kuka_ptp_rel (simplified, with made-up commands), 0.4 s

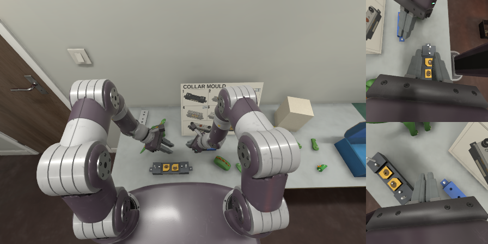R joints -7 32 54 94 133 36 -2, 407 -49 128, 33 47 -82, 83 -56 0, 6. L joints 2 22 52 94 68 46 16, 347 51 210, -10 -67 -73, -99 15 0, 24. Torso joints 831. Base. Camera 12 -3 915, 57 -2 -82, -3 -100 0

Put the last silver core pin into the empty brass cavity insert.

R: PTP_REL {A1 -13.61, A2 -0.97, A3 1.29, A4 0.49, A5 0.26, A6 0.60, A7 -0.74}
R: GRIP(0.0)
L: PTP_REL {A1 7.92, A2 1.48, A3 -1.26, A4 -3.93, A5 11.24, A6 -2.55, A7 6.49}
